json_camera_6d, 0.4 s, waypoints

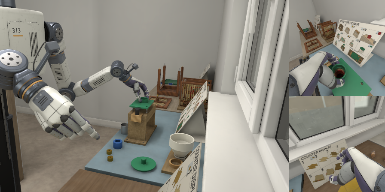R -129 76 545, 58 61 54, 49 26 -83, 40, tips 15 9 124, 15 85 125, 6 44 74, -10 40 66, -22 39 59. L -5 13 1297, 35 94 1, -54 21 -81, 49, tips 16 -12 124, 24 -75 125, 6 -76 126, -10 -43 55, -22 -42 50. Base. Camera 585, 5 -96 -28
{"right": {"position": [-0.129, 0.076, 0.545], "rotation": [0.649, -0.746, 0.148, 0.492, 0.264, -0.830], "gripper": 0.040, "thumb": [0.015, 0.009, 0.124], "index": [0.015, 0.085, 0.125], "middle": [0.006, 0.044, 0.074], "ring": [-0.010, 0.040, 0.066], "little": [-0.022, 0.039, 0.059]}, "left": {"position": [-0.005, 0.013, 1.297], "rotation": [0.762, -0.282, -0.583, -0.544, 0.210, -0.812], "gripper": 0.049, "thumb": [0.016, -0.012, 0.124], "index": [0.024, -0.075, 0.125], "middle": [0.006, -0.076, 0.126], "ring": [-0.010, -0.043, 0.055], "little": [-0.022, -0.042, 0.050]}, "base": [0.000, 0.000, 0.000]}

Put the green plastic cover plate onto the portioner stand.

{"right": {"position": [-0.130, 0.077, 0.545], "rotation": [0.649, -0.746, 0.148, 0.492, 0.264, -0.830], "gripper": 0.040, "thumb": [0.015, 0.009, 0.124], "index": [0.015, 0.085, 0.125], "middle": [0.006, 0.043, 0.074], "ring": [-0.010, 0.040, 0.066], "little": [-0.021, 0.039, 0.059]}, "left": {"position": [-0.004, 0.019, 1.302], "rotation": [0.760, -0.290, -0.581, -0.543, 0.206, -0.814], "gripper": 0.034, "thumb": [0.017, -0.025, 0.123], "index": [0.023, -0.070, 0.125], "middle": [0.006, -0.070, 0.124], "ring": [-0.010, -0.043, 0.055], "little": [-0.022, -0.042, 0.050]}, "base": [0.000, 0.000, 0.000]}
